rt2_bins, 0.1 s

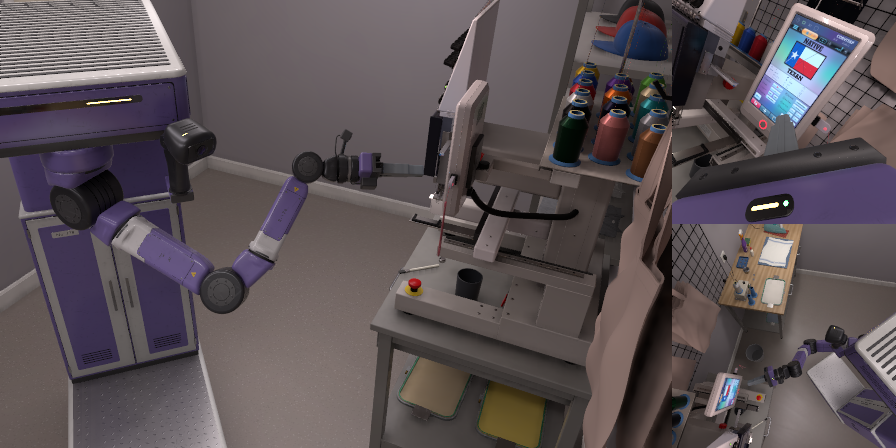R 529 739 1320, 30 95 -4, 69 -19 70, 0. Camera 1609 103 1950, -78 31 -54, 36 93 3

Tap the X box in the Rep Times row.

0 124 135 130 133 131 126 255
